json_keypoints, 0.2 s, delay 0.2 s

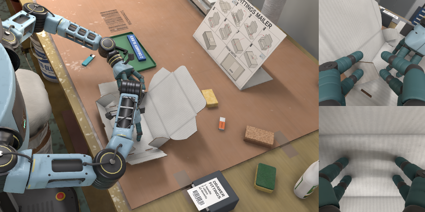R 464 29 17, 0 0 -100, -8 100 0, 78, tips 19 -47 131, 19 47 131, -19 47 132, -19 -47 131. L 521 167 81, 37 -85 -37, -81 -49 33, 29, tips 19 23 131, 19 -22 131, -19 -23 131, -19 22 131. Base. Camera 270 -739 1061, 24 62 -75, 96 -28 8
{"right": {"points": [463.9, 28.8, 136.8, 468.2, -19.8, 16.6, 460.1, 78.1, 16.9], "thumb": [18.6, -47.2, 131.2], "index": [18.6, 47.2, 131.4], "middle": [-18.6, 47.0, 131.6], "ring": [-18.6, -46.6, 131.1]}, "left": {"points": [476.2, 269.0, 125.2, 500.8, 154.5, 89.1, 540.5, 178.7, 73.1], "thumb": [18.6, 22.9, 131.4], "index": [18.6, -22.5, 131.0], "middle": [-18.6, -23.4, 131.2], "ring": [-18.6, 22.2, 131.3]}, "base": [0.0, 0.0, 0.000]}

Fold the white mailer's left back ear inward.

{"right": {"points": [464.5, 29.3, 129.1, 468.3, -19.8, 9.3, 460.4, 77.0, 8.8], "thumb": [18.6, -47.1, 131.4], "index": [18.6, 46.4, 131.1], "middle": [-18.6, 50.2, 131.9], "ring": [-18.6, -47.0, 131.4]}, "left": {"points": [483.0, 224.2, 105.4, 526.8, 116.6, 66.6, 561.3, 147.5, 50.7], "thumb": [18.6, 22.7, 131.4], "index": [18.6, -22.3, 131.4], "middle": [-18.6, -21.2, 131.1], "ring": [-18.6, 22.1, 131.3]}}
